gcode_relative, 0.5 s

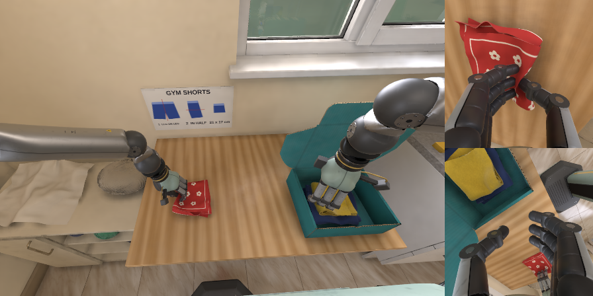R 367 -304 240, 1 0 -100, -87 49 0, 31, tips 0 -25 145, 23 24 147, 0 24 146, -23 24 147. L 489 147 47, 1 -23 -97, -3 97 -23, 2, tips 0 8 142, 23 -9 145, 0 -12 146, -23 -9 145. Base. Camera 133 -6 716, 66 -4 -75, -6 -100 0

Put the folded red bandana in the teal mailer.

T1 G91 G1 X0.0 Y0.0 Z0.0 A0.0 B0.0 C0.0 S31.5
T2 G91 G1 X-5.9 Y-37.2 Z62.7 A1.2 B0.1 C-1.1 S0.0
T2 M100 (thumb) 0.0 -0.9 0.1
T2 M100 (middle) 0.0 0.9 0.4
T2 M100 (ring) 0.0 1.8 0.2
